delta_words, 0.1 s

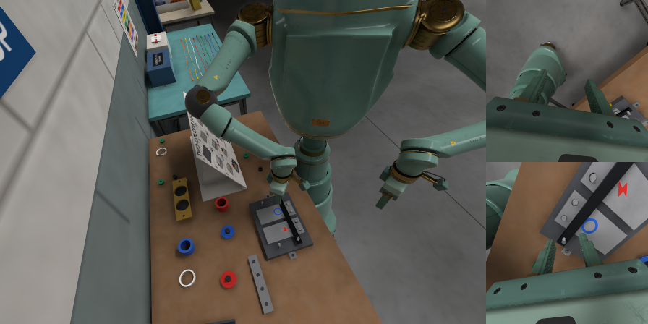R 70 737 455, 0 100 0, -42 0 -91, 41. L 393 664 383, 0 100 1, -72 0 -69, 66. Base. Camera 806, -7 76 65, 100 10 0

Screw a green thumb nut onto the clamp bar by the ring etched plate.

R left 7 up 1 away 29 ccw 18 L right 0 B500500500
